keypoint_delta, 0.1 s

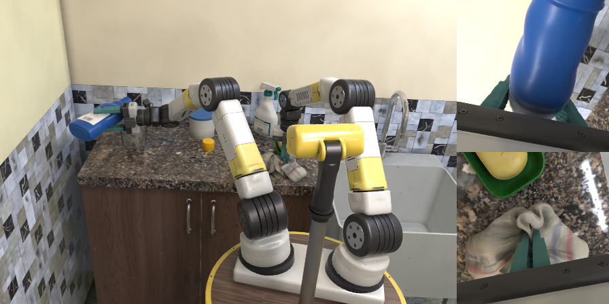R 254 920 1564, 0 100 0, 97 0 -23, 4. L -449 766 1563, -100 7 -7, 6 99 9, 61. Camera 947, 2 49 87, 100 -4 0

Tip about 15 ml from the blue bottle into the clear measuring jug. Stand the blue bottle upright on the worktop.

R500502500505501498496501500 L500500500500491499501506501
